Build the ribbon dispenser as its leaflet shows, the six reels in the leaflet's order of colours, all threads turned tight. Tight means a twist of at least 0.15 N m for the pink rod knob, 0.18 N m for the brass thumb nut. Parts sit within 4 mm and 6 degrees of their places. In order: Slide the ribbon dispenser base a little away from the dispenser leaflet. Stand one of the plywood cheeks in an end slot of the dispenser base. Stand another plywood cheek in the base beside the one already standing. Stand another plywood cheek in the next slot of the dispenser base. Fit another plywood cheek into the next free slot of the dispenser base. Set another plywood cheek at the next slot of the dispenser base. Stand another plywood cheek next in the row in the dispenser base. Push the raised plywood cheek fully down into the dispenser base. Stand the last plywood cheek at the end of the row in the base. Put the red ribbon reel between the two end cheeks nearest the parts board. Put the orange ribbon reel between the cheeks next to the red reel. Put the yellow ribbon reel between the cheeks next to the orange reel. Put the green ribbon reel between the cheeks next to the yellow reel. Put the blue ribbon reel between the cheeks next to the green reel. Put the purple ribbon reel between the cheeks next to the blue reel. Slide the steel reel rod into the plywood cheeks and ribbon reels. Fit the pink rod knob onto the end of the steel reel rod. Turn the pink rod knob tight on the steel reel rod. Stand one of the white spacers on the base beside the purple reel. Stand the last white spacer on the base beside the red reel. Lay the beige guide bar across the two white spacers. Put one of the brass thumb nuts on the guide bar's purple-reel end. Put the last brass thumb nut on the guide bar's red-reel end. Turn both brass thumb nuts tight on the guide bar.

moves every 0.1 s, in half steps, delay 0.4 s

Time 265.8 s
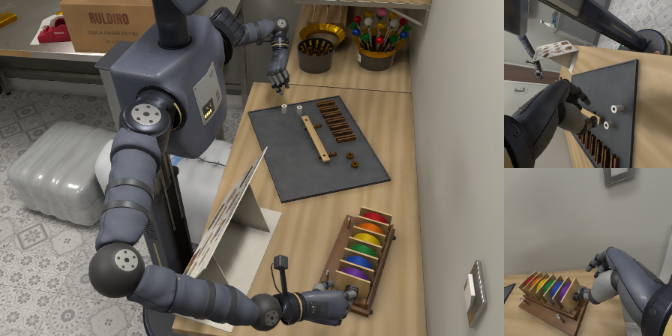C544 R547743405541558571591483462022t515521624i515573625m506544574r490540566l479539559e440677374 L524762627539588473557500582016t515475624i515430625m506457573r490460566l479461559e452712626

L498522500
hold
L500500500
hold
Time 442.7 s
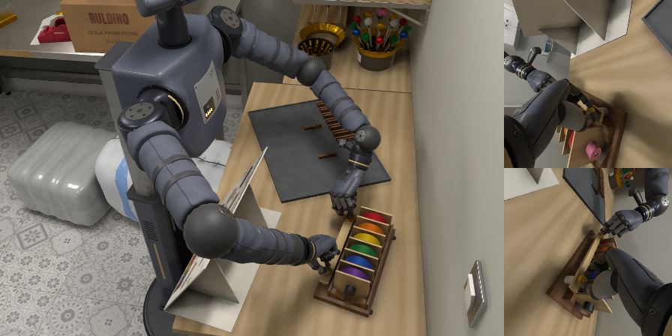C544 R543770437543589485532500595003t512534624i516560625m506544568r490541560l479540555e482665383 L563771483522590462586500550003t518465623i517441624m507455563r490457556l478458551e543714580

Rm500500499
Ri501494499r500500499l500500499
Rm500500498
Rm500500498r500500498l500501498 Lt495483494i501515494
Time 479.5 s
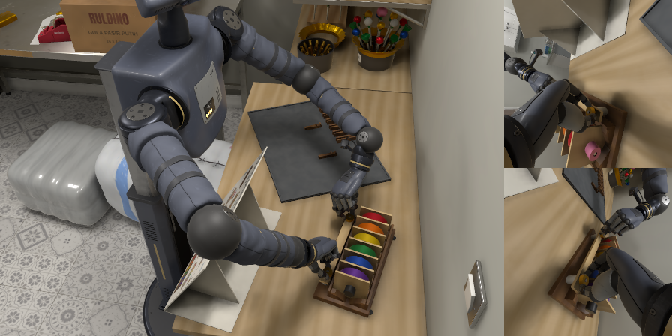C544 R543772436542590485534500594010t514527624i516561625m507545563r490542556l478542551e483665384 L564772483520590462588501548006t515468624i515438625m507455563r490458556l478458551e539719577

R499500502500478500500t500497500i499503500r499500500 L499500494500474500500t499503500i500497500
R499500497500460500500t501496500i500505500m500500501r500500501l500500501e428578470 L498500496501450498500t499503500i500496500
R498500489497444501500i500506500m500499505r500498503l500498504 L496500495501436498500t499503500
R498498489500432500500t502505500i500498501m499499512r500499510l501497509 L496498495500432500500t500499501i500497501m500501508r500502507l501502507
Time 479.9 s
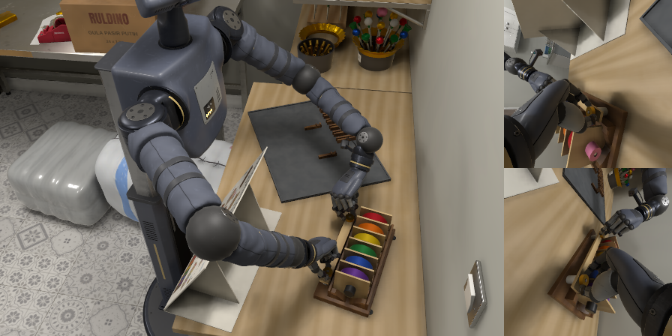C544 R543772436542590486533500594013t513526624i516563625m507545563r490542556l478542551e482666384 L564772482521590462587501549009t516470624i515436625m507455563r490458556l478458551e539719577

R500500493500432500500t501507500i500496500e497546508 L498498496498436499500t500496501m499501512r500502510l501503508
R502500497503438499500t501507500 L499500497498446499500
R504498501502460501500t500506500i500493500l500500501 L498500499497466501500t500495500m500500505
Rt500500499i500495500 L498500499500488500500t500494500
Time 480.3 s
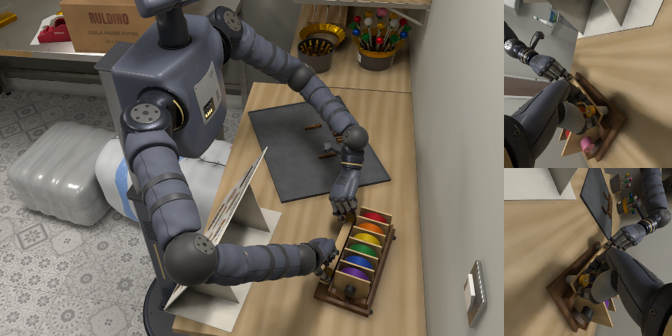C544 R543772436544590499501501600019t514522625i515568625m507544566r490540558l478541553e472678379 L564772482533590473564500577014t515473624i515432625m507455563r490458556l478458551e536721583

Rt500510497i501492497m500500499r500500499l500500499 Lt500494498i500507498
R499500502498502499500t501523493i503482492m500500497r500500497l501500497 L498498499500502500500t502484494i502517495m500500497r500500498l500499498
R500500500498512499500t503534487i505473486 L498500499499510502500t503473488i504527490r500500497l501500497
R499498502500524500500t503534487i505473487m500500497r500500497e488488492 L499498502500522500500t504468485i505530488m500500497
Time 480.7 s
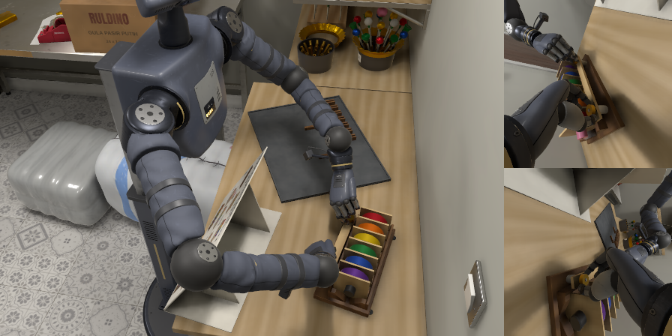C544 R543772436541590516465500594011t515527625i515563626m506544574r490540566l479539560e473685381 L564772482540590484536501593011t515469625i516430626m506457574r490460566l479461559e530725586

R498498503500538500500i505472487m500500497r500500497l501500497 L501498503500536500500i504528489m500500497r500500497l501499497
R497498505500546500500m500500497 L501500503500546500500t502471488i504527490m500500497r500500497l501500497
R498498503501544498500t505534486m500500497r500500497 L502498501500544500500t500473488i505527489m500500497
R499498504501536498500t506534486m500500497r500501497l500500498 L500500500500540500500t499472488i506529488m500500497r500500497l500500498
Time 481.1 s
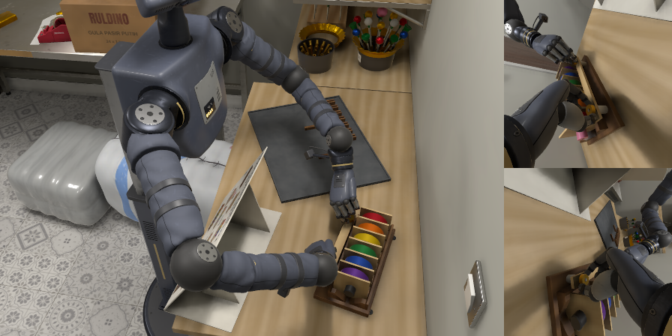C544 R543772436542590513471500596009t515528624i516561625m506544572r490540564l479539557e473685381 L564772482539590482541500591007t516467624i516434625m506457572r490460564l479461557e531725586

R499498502500522500500 L497500501500526500500t499472487m500500497l500500498
R499498502500510500500m500500497r500501497l500501498 L496500499499512502500t498472487m500500497r500499497
Lm500500497l500499498
Rt507534486m500500497r500501498
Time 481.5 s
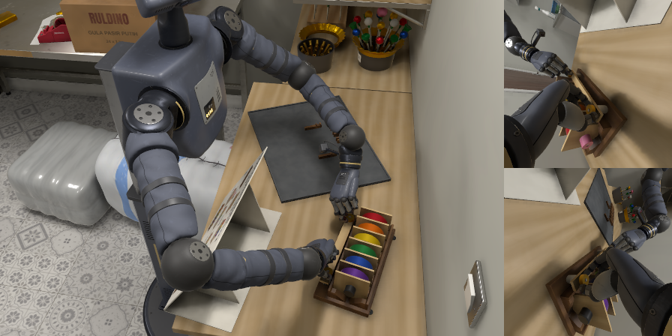C544 R543772436544590500501500600009t513528624i517561625m506544568r490540560l479539555e469682379 L564772482533590472566500575006t519466624i515433625m507457568r490460561l479461554e536721585

Rl500501499 Lt497472487i506530487m500499498r500499499
hold
Rm500501499r500501499l500501499 Lm500499499r499499499l500499499
hold
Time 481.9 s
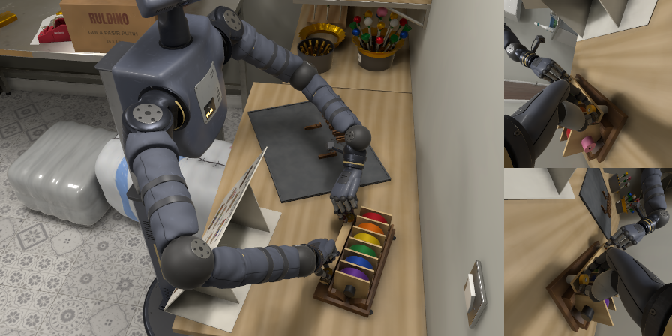C544 R543772436544590497508500600009t514528624i517561625m506544565r490541557l479540552e470680379 L564772482530590468572500570006t519466624i515433625m507456564r490459558l479460552e537720583

hold
R497500501500498500500t504521493i502483493 Lt496472487r500499499l500499500
Rt500504499i500497499
Rt500499500i500501500m500499500
R498500499500496500500t500498500i500502500 L496498499
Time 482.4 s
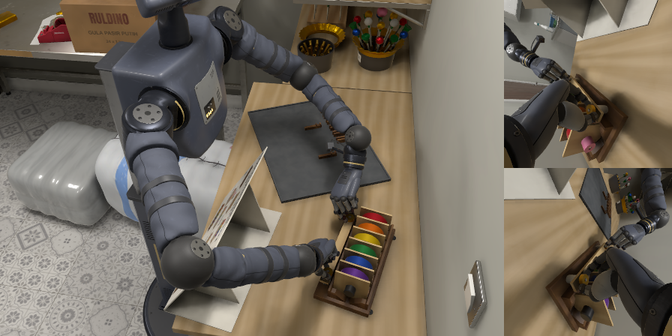C544 R543772436544590497508500600010t514528625i517561625m506545563r490542556l478541551e470680379 L564772482530590468572500570006t518466624i515434625m507455563r490458556l478459551e537720583

R499500497500480500500t501497500i501503500e505508503
R499500494500460500500t501508499i499499500m500499511r500498510l501498508 Lt496472488
R501498496500444500500t502517496i500490497m500499509r500498508l501498507
R499500494500442500500t503524493i502481494m500500504r500499503l500499503
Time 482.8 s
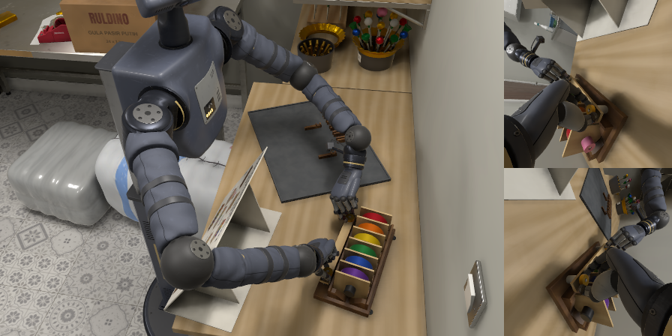C544 R543772436544590497507500600013t514526625i516562625m506545563r490542556l478541551e469680379 L564772482530590468572500570006t518466624i515434625m507455563r490457556l478458551e537720583

R500500500500464500500t502525492i503479492m500500497r500500497l500500498
R499500502500492500500t501523492i504479492
R498498503500524500500m500500497r500500497l501501498 Lt495471487
R498500506500552500500m500500497r500500497l501501498e477480487
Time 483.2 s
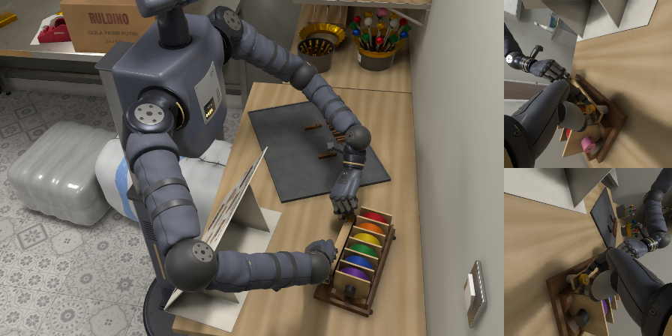C544 R543772435543590511476500597010t515528624i515563625m506543571r490540564l479539557e471684380 L564772482530590468572500570007t517466624i515434625m507455563r490457556l478458551e537720583

R497500508500564500500m500500497l500501498
R497500508500566500500t503524492m500500497r499501498l500500498
R500498507500554500500
R499498504501538498500t506524492m500501498r500501499l500501499
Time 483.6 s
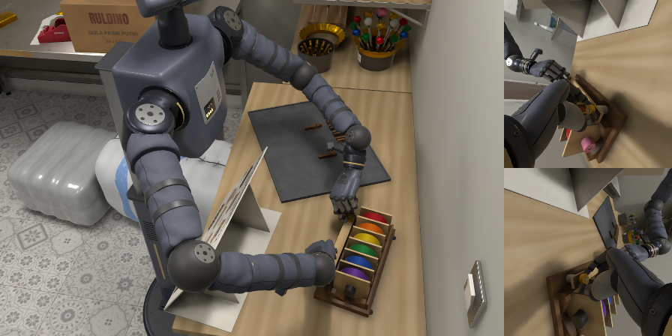C544 R543772436543590510478500597009t515529624i517562625m506543567r490541560l479540554e471685381 L564772482530590468572500570007t516466624i515434625m507455563r490457556l478458551e537720583

R499498502501520498500
R499498502500508500500t507525492i501482494m500502499r500501499l500501499
Lt496472487i506531486
hold
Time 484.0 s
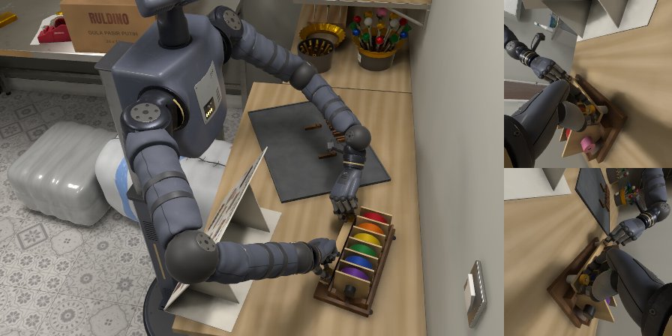C544 R543772436543590492519500598009t512528624i518560624m506543564r490541557l479540552e472677379 L564772482530590468572500570007t516466624i515434625m507455563r490457556l478458551e537720583

hold
Rt507524492i501483493r500501499
hold
Rt508523493i502485494
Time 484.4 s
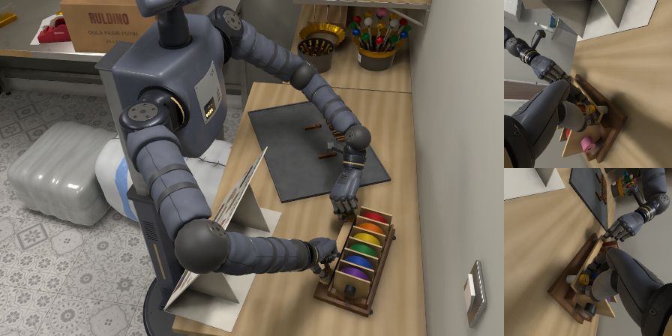C544 R543772436543590489525500597010t512528625i517561625m506545563r490542556l478541551e477671381 L564772482530590468572500570007t516466624i515434625m507455563r490457556l478458551e537720583

Rt508524492i503484494
Rt507526491i503483493
Rt506522493i502485495 Lt497475490i505526490
Rt502509498i500494498 Lt498489497i502511497
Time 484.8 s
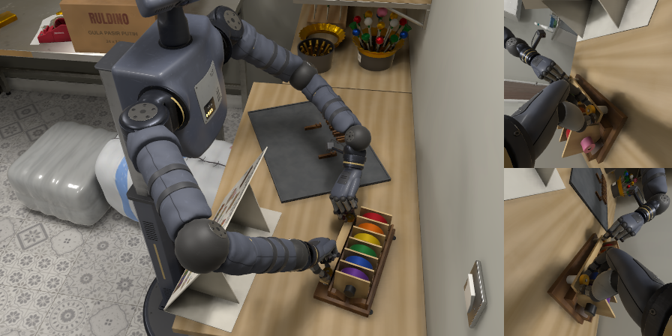C544 R543772436542590489525500597010t513528625i516561625m506545563r490543556l478541551e477671381 L564772482530590468572501570007t515467624i515434625m507455563r490457556l478458551e537720583

R500498500t500499500i500501500 L496498499500500500500t500501500i499500500
R500498500500498500500t500498500i500502500 L496500499t500501500i497498500
Rt500497500i500503500 Lt500502499i499496500
R498500499500494500500t500497500i500504500 L498500499501496498500t500502499i500496500
R498500499500486500500t501496499i500506500m500499504r500499504l500500502 L498500499500490500500i500498500
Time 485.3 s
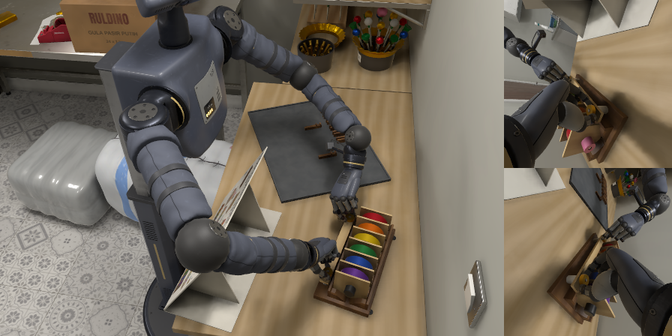C544 R543772436542590489525500597011t513527625i516561625m506545563r490543556l478541551e477671381 L564772482530590468572501570008t515468624i517434625m507455563r490457556l478458551e537720583

R499502494498468499500t501498500i499505501m500498507l500499503e458558491 L498500499500486500500i500501500
R498502492498450499500t502500500m500498507r500498507l501498506 L500500500500484500500i500502500
R500500493500432500500t501507500i499497500m500500508r500498508l501498507e493552507 L500500500500484500500t500497501i500503501m499501512r500503510l501503509
R502498494502416501500t501507500i500495500r500499506 L500500500500484500500i500503501
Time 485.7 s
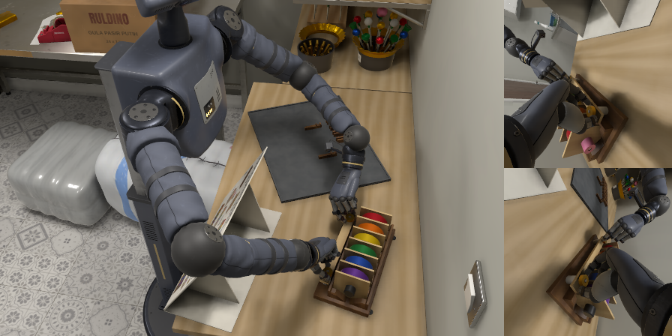C544 R543772436543590491521500598017t513523625i516565625m506545563r490543556l478541551e475673380 L564772482531590469570500571014t515472624i515430625m507455563r490457556l478458551e537720583

R504498498502428501500t500507500i500494500e541518521 L500500500500490500500i500504500
R503500499500464500500t500501500i500495500 Lt500502500i501507500
Ri500495500 Li500505500
Rt500507498i501493498 Lt501487496i502513496m500500499r500499499l500500499
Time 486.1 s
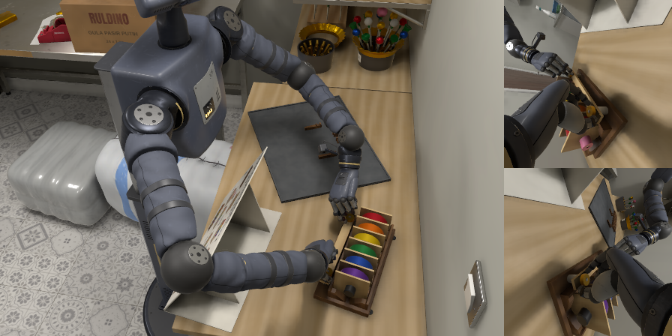C544 R543772435543590508481501598015t515525625i515568625m507543572r490540565l479539558e469684380 L563772482534590473562500579012t515472624i515432626m506457568r490460561l479460555e535721585

R499500502500512500500t502520494i503483494m500500497r500500497l500500498 L501500503500506500500t503474491i504523490m500500497r500500497l500500497
R501500503500530500500t502522493i503483493 L502500504500516500500t504466486i506531485l501500497
R498498503500544500500t502517495i502487495m500500497r500500497l501500497 L502500504500530500500t503469487m500500497r500500497
R498498503500546500500t503518495i502486495m500500497r500500497l501501497 L503500502501542498500t501471488m500500497r500500497l501499498
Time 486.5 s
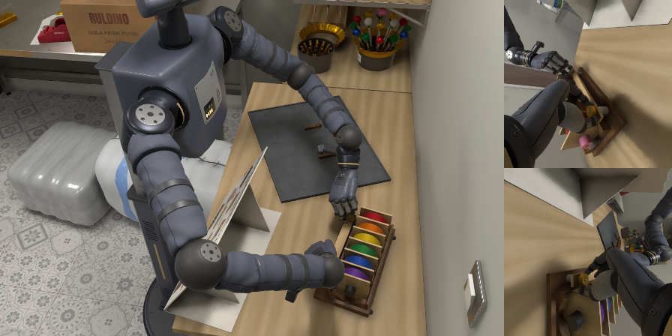C544 R543772436540590519458500591013t515526625i515563626m507544574r490540566l479539560e474687382 L563772482535590474559501580012t515473625i515435626m506456574r490460566l479461560e535721585

R499498504500540500500t505521494i503483494m500500497r500500497e487482491 L506500502500546500500t498475489i506531485m500500497l501499498
R499498504500530500500t506525492i503480493m500500497r500500497l500500498 L504500501500544500500m500500497r500500497l500500498
R499498502500520500500t507528490i504477491m500500497r500500497l500500498 L506498499498532499500t496476490m500500497l500500498
Rt508532487i504475489m500500497l500500498 L506498495498516499500i505526487m500500497r500499497l500500498
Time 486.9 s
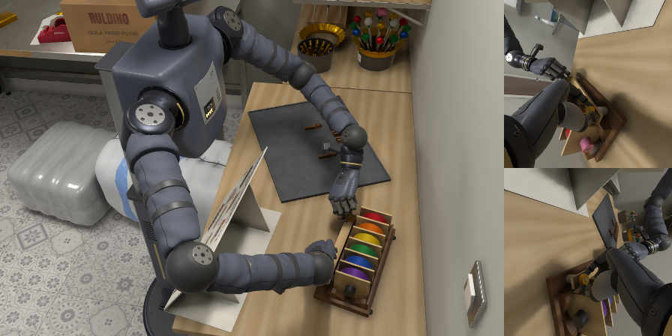C544 R543772436543590509479500598010t513528624i516562625m507544571r490540563l479539557e471686381 L563772482531590469571500571004t519465623i515437625m506456571r490460562l479461557e536720584

Rt509535485i503473487m500500497r500501497l500501498
Rm500500497l500501498 L505498493t496477490i505527487m500500497r500499498l500499498
Rt510534486i504474488m500500497
R500498500500502500500t511534486m500501498r499501499l500501499
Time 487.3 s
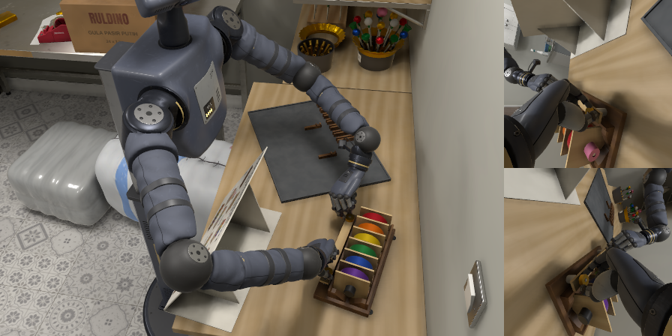C544 R543772436544590501498500600010t512527624i520560625m507544567r490540559l479540554e469683379 L563772483521590462587500549000t520463623i516440624m506456567r490460559l479460554e539718579

Lt495477490m500499498r500499499l500499499
hold
Rt511534486r500501499
Lt494477489r499498499
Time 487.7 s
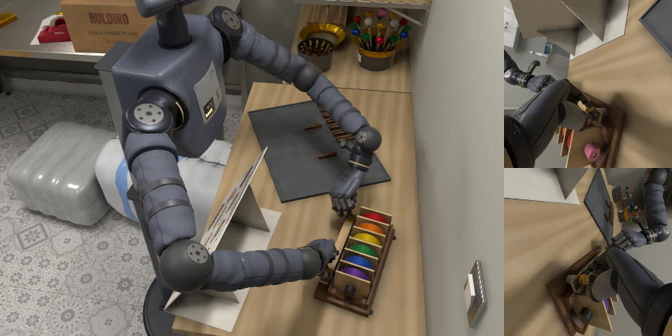C544 R543772436544590501498500600010t511528624i517561625m507544563r491541557l479541552e469683379 L563772483521590462587500549000t520463623i516440624m506456564r490459557l478459552e540718578

hold
R498498499500500500500t506518495i501486495 Lt496488496i502515495r500499500
Rt499500500i500499500 L504498491t500500501i500501500r501501500
R498500499t500499500i500501500 L505500489t500502500i500499500
Rt500498500i500503500 Lt500503500i500497500r500501500
R499500497500496500500t501498500i500504500 L502502489500484500500t499504500i500497500
R499500497500492500500t502495499i499507500m500499503r500499502l500499502 L500500490500460500500t497510501i500493500m500500502r500501502l500501501
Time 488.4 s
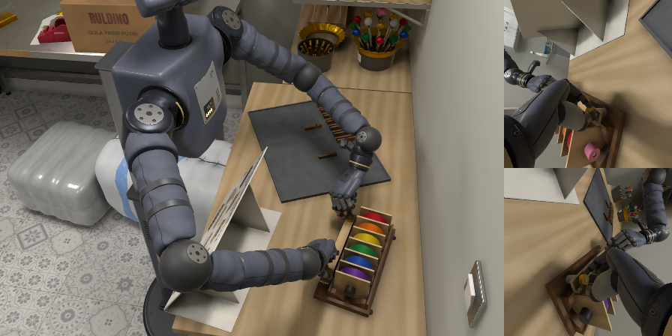C544 R543772436544590501499500600011t512527625i518561625m507545563r490543556l478542551e468683379 L563772483521590462587500549001t520463623i516440624m506455562r490457556l478458551e540718578

R501500498500488500500t504497499i499505500m500499506r500497503l500499504 L498502492500440500500t494512501i500492500m500503504r500501504l501503503
R501500498500484500500t503499500i498504500r500498506l500499503 L497502493500428500500t492513501i499492500m500501508l501502505
R501502498500482500500t502506500i498497500m499499509r500499508l501498507 L496500495498430499500t495503501i499502501m500501510r499501508l501501508
R501500498500484500500i499497500 L496498495498442499500t498500501i499503501l500500506
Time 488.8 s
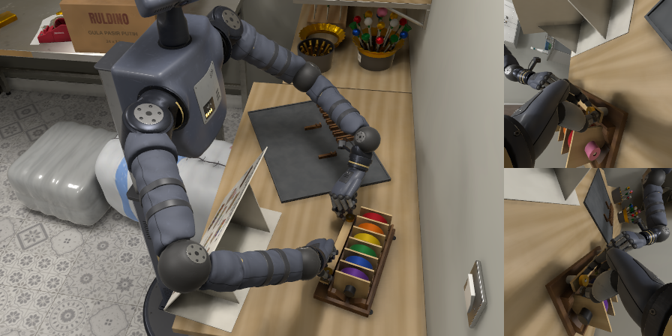C544 R543772436544590502497499600016t511524625i517565625m507545563r490543556l478542551e468683379 L563772482524590464583500555006t522466623i516436625m506455562r490458556l478458551e540718579

R500498500500488500500t501506500m500500505 L498498496497460501500t500499500i500504500
R500500500t501500500i500496500l500500501 Li500507500r500500502
R499502502500500500500t500499500
Ri500496500 Li500506500
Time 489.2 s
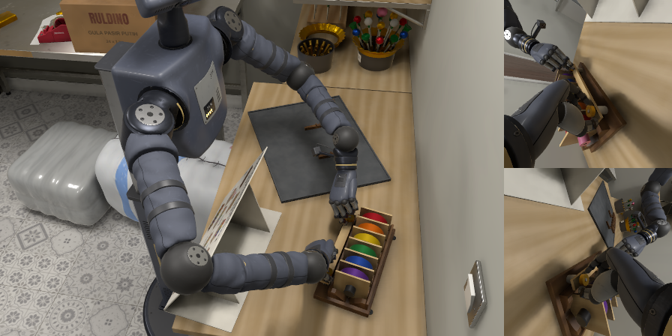C544 R543772436544590507485500599017t514524624i515568625m506543572r490540564l479539557e469685380 L564772481538590480548499588019t515477624i515430626m506457572r490460563l479461558e535721585

R499500502499512502500i500496500 L501500503501506498500t501496499i501505498
R499500502499530502500t500501500i500499500e495480494 L502500504500518500500t501486497i502514495m500500498r500499498l501500498
R501500503498544499500t502513497i502489496m500500498r500500499l500501499 L502500504500532500500t502475493i504524490m500500497r500500497l501500497
R502500504498550499500t502523493i503480492m500500497r500500497l501500497 L504500505500542500500t503472490i506529487m500500497r500500497
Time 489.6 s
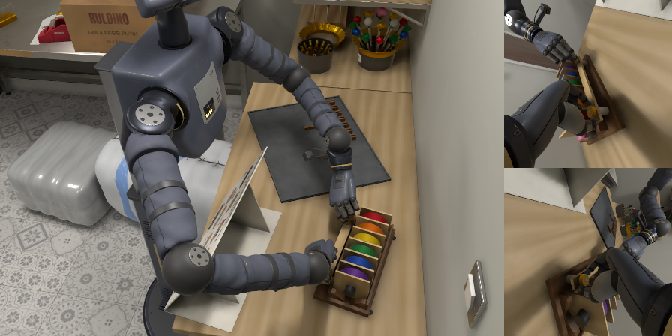C544 R543772436544590508482500598014t515525624i515564625m507544575r490540566l479539560e469686380 L563772481540590484537501593016t515477624i515435626m506457574r490460566l478461560e532724586

R503500507500542500500t501515496i502486495l501501497e534446504 L505500506500546500500t502474490m500500497r500500497l501500497
R503498502501530498500m500500497r500500497 L507500505500542500500t501474490i506529487m500500497r500500497
R503496499501518498500t503515496m500500497r500500497l501500497 L506500502500530500500i506529486m500500497l501500498
Rt504514496i502489496m500500497l500500498 L504500501500516500500t498476491m500500497r500500497l500500498
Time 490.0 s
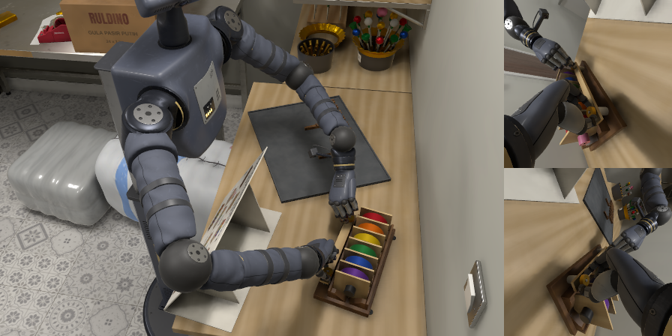C544 R543772436544590497505500600011t515527624i516562625m507544574r490540565l478539559e469682379 L563772481538590478551500586008t517470623i515438625m506457572r490460564l479461558e534722586

Rt504517495i502485495m500500497r500500497l500500498 Li506530486m500500497l500500498
Rt504521494i503483494m500500497r500500497l500500498
Rt504524492i503479492m500500497l500501498 Lt496476491m500500497r500499498l500499498
Rt505526491i504476490m500500497r500501498l500501498
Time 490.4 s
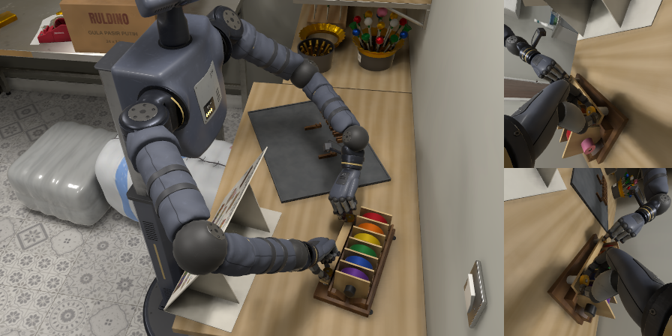C544 R543772436543590489524500597011t514527624i516561625m507544570r490540561l479540556e476672381 L563772482531590469571500570005t520468622i515438625m506456569r490460561l479461555e538718584

Rt505529489i505473488m500500497r500501498l500501498
R501498498t505530488i505472487m500500497 Li506531485m500499498r500499499l500499499
Rt504524492i502479491m500501498r499501499l500501499
Rl500501499
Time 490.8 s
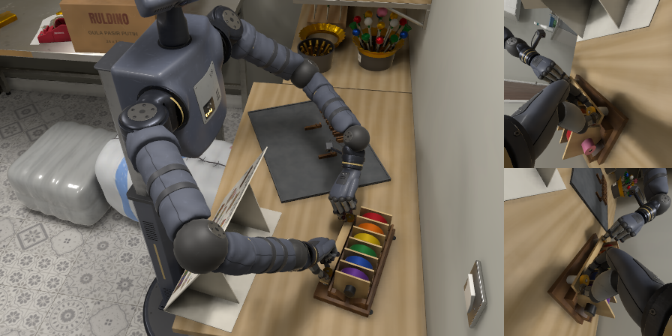C544 R543772436543590489524500597010t514528624i515561625m507544566r490540558l479540553e477671381 L563772482530590469572500570005t520468623i515438625m506456565r490460558l479460553e538718583

Rt505527490i504475489r500502499 Lt495476490r499499499l500499499
Rt502515496i502487496r500501500 L503500499t497488496i503517494r500499499
Rt499500500i501500500m500499500r500499500l500499500 L502500501500500500500t501500500i500501500r500501500l500501500
Rt499498500i500501500 Lt500502500i500499500r500501501l500501501
Rt500497500i500502500 Lt500503500i500498500
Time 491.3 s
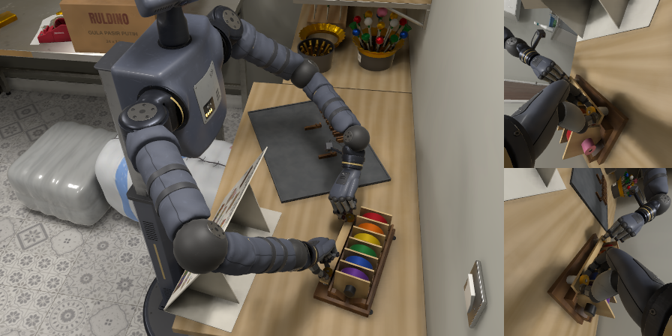C544 R543772436543590489524500597010t515528624i516561625m507545563r490542556l478542551e477671381 L563772482530590469572500570006t520468623i515438625m507455563r490458557l478459551e538718583

R500500500500496500500t500497500i500503500 L502502501500498500500t499504500i500497499
R499502502502492501500t500496500i500505500m500500503r500500502l501500501 L500500500500496500500t498505501i500496500m500500502r500500502l501500502
R498502499499484502500t500498500m500500506r500499503l501499503 L497500501500492500500t497505501i500496500m500501506r500501504
R498500496499474502500i499504500m499499508r500500507 L498498499500488500500t497504501i500497500l501501505
R499500494500462500500t501501500m499499507r500500506l501499506 L498500499500486500500t497502501m500500506r500500506
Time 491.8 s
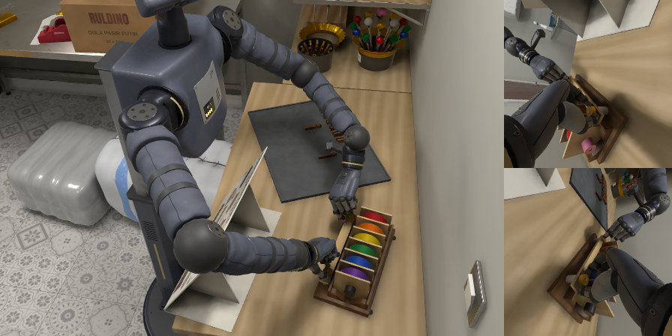C544 R543772436543590489524500597014t514525624i516564625m507544563r490541556l478541551e477671381 L564772482531590469571500570010t520470623i515435626m507455563r490459557l478459552e538718583

R499502494500446500500m500500505r500500504 L500500500500486500500m500499504l500500503
R501500496500434500500t501505500i500496500m500501504r500500504l500499505 L500500500500486500500t498495500i500504500m500500505r500500504l500501503
R502498497501428498500t500505500m500501502e536520518 L500500500500488500500
R502498497501444498500i500495500 Lt500495500
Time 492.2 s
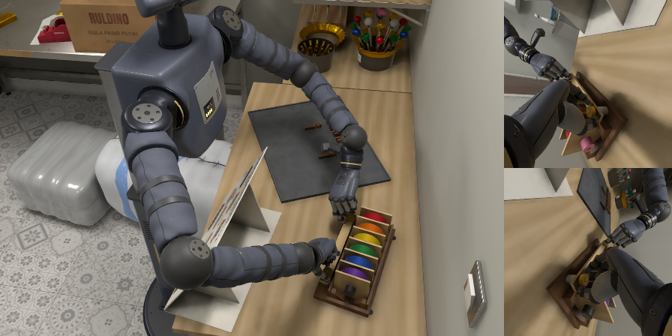C544 R543772436543590496509500600019t514523624i516569625m506543570r490540561l478540554e469680379 L564772482533590471566500575017t517476624i515430625m507456568r490460561l479460555e538718584

R503498499500472500500t500499500i500495500 Lt500496500i500504500
R499500502 Lt500496500i500504500
Ri500495500 Lt500500499i500501500
R497500501500512500500i500495500 L500498500500506500500t501490497i502510497m500500499r500500499l500500499
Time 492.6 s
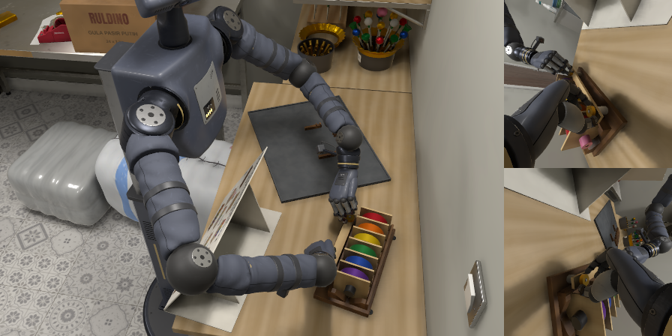C544 R543772435542590516464500593014t515526624i515567625m506544574r490540566l478539560e471688381 L563772482535590474559500581012t515472624i515433625m507457573r490460566l479461559e537719585

R499500502500532500500t500501500i500498500 L502500501500518500500t502480493i503520493m500500497r500500497l501499498
R499502502500544500500t501513497i502489496m500500499r500500498l501501499 L502500501500530500500t503472489i505527489l501499497
R499500502500546500500t502525492i504478490m500500497r500500497l501500497 L502500504500542500500m500500497r500500497
R499500502500540500500t504533488i506470485 L503500502500546500500t501473488i501528487m500500497r500500497l500500498
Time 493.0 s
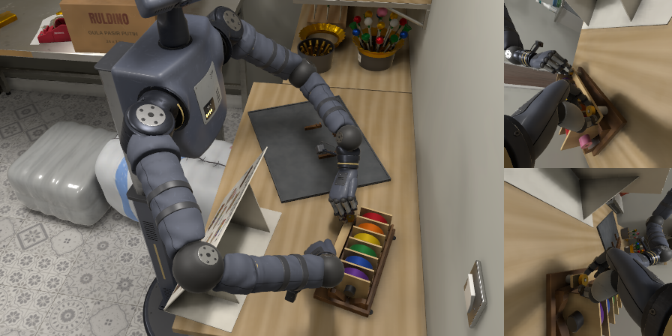C544 R543772436540590519458500591013t515525624i515562626m506544574r490540566l478539560e473688382 L563772482535590474559500580010t515471624i515434626m507457574r490460566l479461559e537719586

R501500503500530500500m500500497r500500497l501500497e495482494 L500496493497544501500t501479490i495507496m500500497r500500497l500500498
R500498500501520498500t507533488m500500497r500500497l501500497 L497496491499532502500i496507497m500500497r500500497l500500498
Rt508534487i505474488m500500497 L499492487497516501500t504478490i500512494m500500497r500500497l500499498
Rt509535487i505475488m500500497r500500497l500500498 L497492486t500508503i495487506m500500507r500500506l500501505
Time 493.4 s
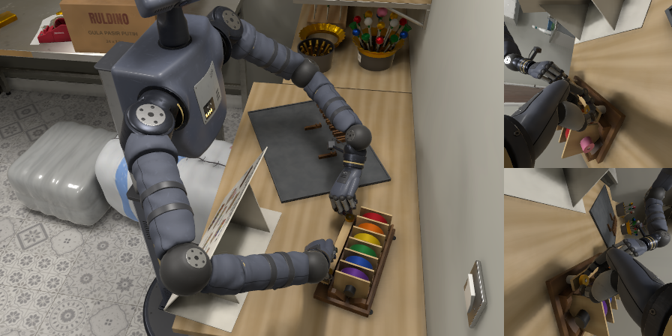C544 R543772436543590506487500599011t513526624i516560625m506544572r490540564l479539558e468687380 L564772484528590467577499564000t517460621i525454619m507456570r490460563l479460556e539718583

Rm500500497l500500498 L498494489t501508503i496490505
hold
Rt509535486m500500497r500501497l500501498 Li498492505
Li498493504
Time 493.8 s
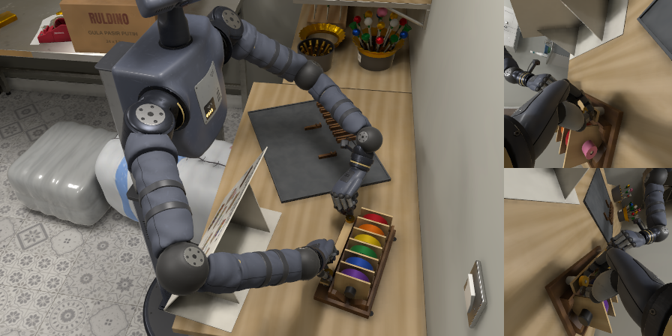C544 R543772436544590501499500600011t511525625i516557624m506544569r490540561l479539555e467685379 L564773484521590462587500549000t514460621i519452620m507456567r490460559l479460554e541717579

Li498494504
Rt510535487i504476489m500501498r500501499l500501499 Li499495503
hold
R500500500500500500500 L500500500500500500500t501487497i500500499m500500498r500500499l500500499
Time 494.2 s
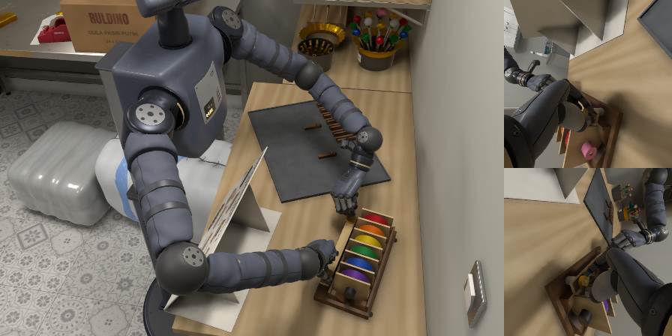C544 R543772435544590500499500600011t512524625i516557624m506544566r490540558l479540552e466685379 L564772483521590462587500548000t515467624i518454622m507456575r490460566l479461559e541717579

Rt509536486m500500499r499501499l500501499 Lt502475492i502511494m500500497r500500497l501500498
Lt504467485i504520487m500500497l501500497
Lt504471487i504520488m500500497r500500497
Lt505472486i505521487m500500497r500500497l501500497
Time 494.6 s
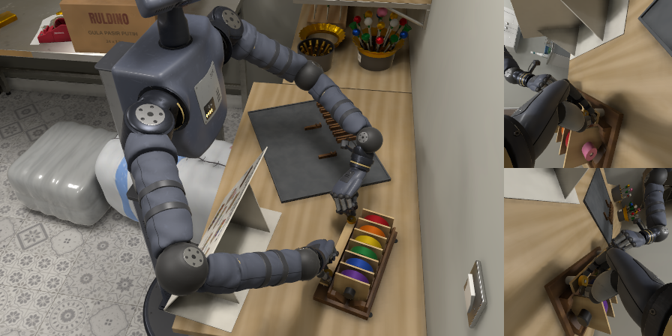C544 R543772435544590501499500600012t513524625i518557625m506545563r490541557l478541551e466685379 L564772483521590462588500548000t515468624i518456622m507456575r490460566l479461559e541717579

Rt510535486i503475487r500501500 Lt505474487i504520488l500500498
Lt504485494i501507496m499500500r499500500l500499500
L498500499500498500500t503505500i498486502m500500503r500500503l500500503
Lt502516502i497475503m500500505r500499504l500500503
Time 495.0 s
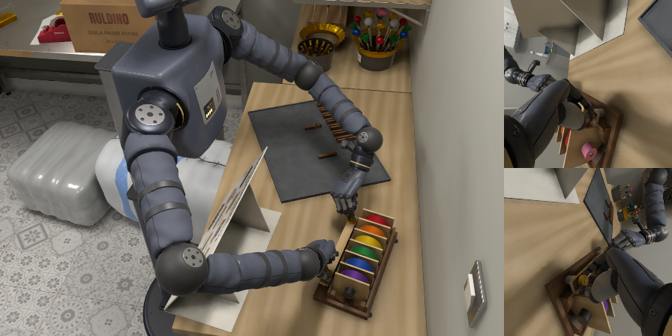C544 R543772435544590501499500600011t513525624i518558625m507545563r490542556l478542551e466685379 L564772483521590462588500548000t513462623i518455622m507456571r490460563l479461557e541717579

L498500499500498500500i498476503m500500502l500500503
Li499483501m500500502r500500502l500500502
L502500501500498500500i500494500
hold
